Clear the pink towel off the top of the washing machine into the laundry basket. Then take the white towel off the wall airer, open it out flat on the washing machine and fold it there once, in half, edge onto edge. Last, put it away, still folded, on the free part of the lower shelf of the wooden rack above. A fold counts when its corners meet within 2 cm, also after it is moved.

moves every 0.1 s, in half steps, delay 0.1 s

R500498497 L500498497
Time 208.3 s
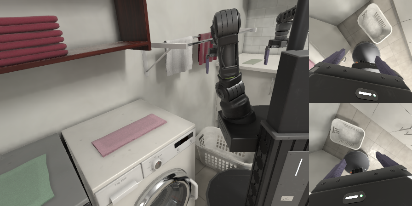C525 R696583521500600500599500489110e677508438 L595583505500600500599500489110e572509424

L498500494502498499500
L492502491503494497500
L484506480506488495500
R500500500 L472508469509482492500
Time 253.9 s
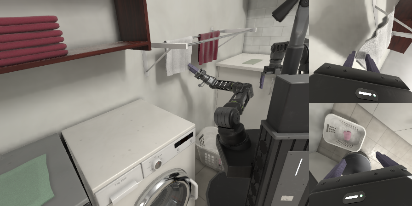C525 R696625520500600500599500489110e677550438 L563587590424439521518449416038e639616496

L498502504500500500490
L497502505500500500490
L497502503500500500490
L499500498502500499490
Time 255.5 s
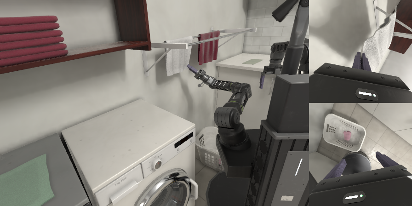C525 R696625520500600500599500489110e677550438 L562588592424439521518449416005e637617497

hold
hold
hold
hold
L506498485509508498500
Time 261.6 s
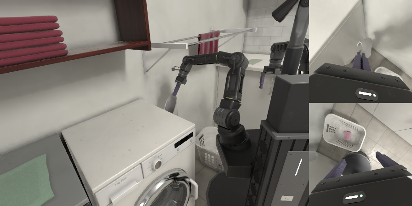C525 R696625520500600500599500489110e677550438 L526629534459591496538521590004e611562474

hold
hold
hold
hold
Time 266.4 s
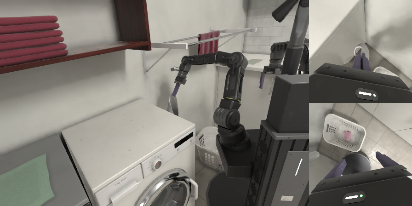C525 R696625520500600500599500489110e677550438 L526629534460591496537520591004e610561474

hold
hold
hold
hold
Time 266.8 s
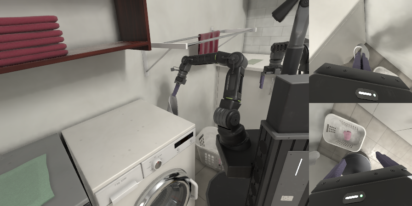C525 R696625520500600500599500489110e677550438 L526629534460591496537520591004e610561474

hold
hold
hold
hold
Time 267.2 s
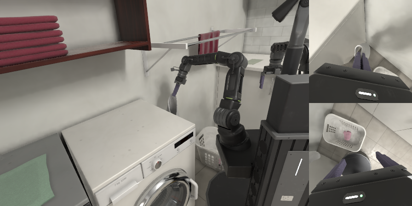C525 R696625520500600500599500489110e677550438 L526629534460591496537520591004e610561474

hold
hold
hold
hold
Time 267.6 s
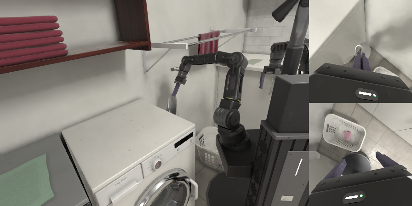C525 R696625520500600500599500489110e677550438 L526629534460591496537520591004e610561474

hold
hold
hold
hold
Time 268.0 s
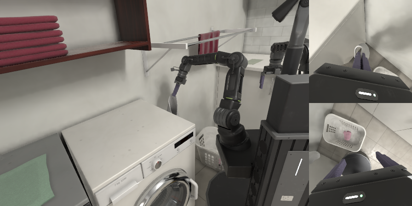C525 R696625520500600500599500489110e677550438 L526629534460591496537520591004e610561474

hold
hold
hold
hold
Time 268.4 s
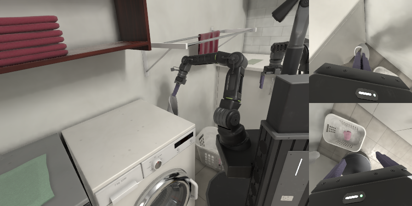C525 R696625520500600500599500489110e677550438 L526629534460591496537520591004e610561474

hold
hold
hold
hold
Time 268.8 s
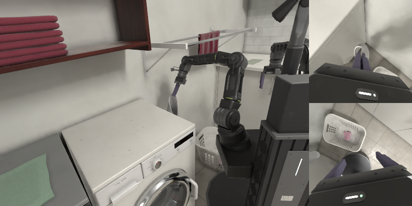C525 R696625520500600500599500489110e677550438 L526629534460591496537520591004e610561474

hold
hold
hold
hold
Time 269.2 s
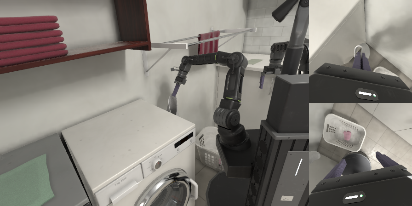C525 R696625520500600500599500489110e677550438 L526629534460591496537520591004e610561474

hold
hold
hold
hold
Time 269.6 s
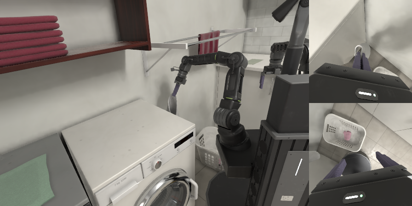C525 R696625520500600500599500489110e677550438 L526629534460591496537520591004e610561474

hold
hold
hold
hold
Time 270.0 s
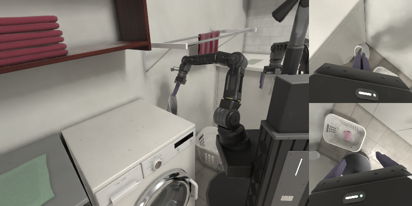C525 R696625520500600500599500489110e677550438 L526629534460591496537520591004e610561474

hold
hold
hold
hold
